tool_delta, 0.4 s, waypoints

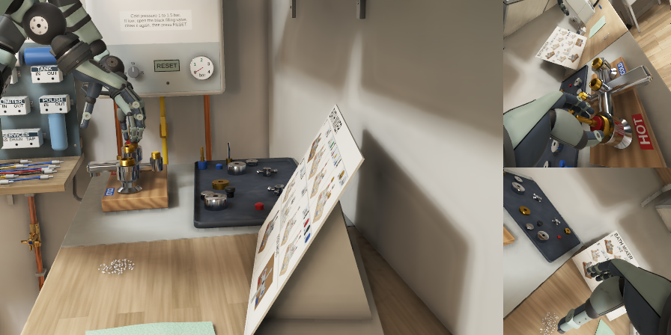R -257 184 1021, 0 100 0, 99 0 15, 81, tips 13 -10 103, 18 89 104, 3 90 105, -11 90 102. L -326 308 1474, 1 100 -2, -66 3 75, 30, tips 12 -18 105, 20 -60 106, 5 -61 106, -8 -34 55. Base. Camera 433, -1 26 97, 100 2 0

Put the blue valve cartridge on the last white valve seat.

R500499500500500500500 L470496476499500506506t500503500i500497500m500497500r500500500 B500500500
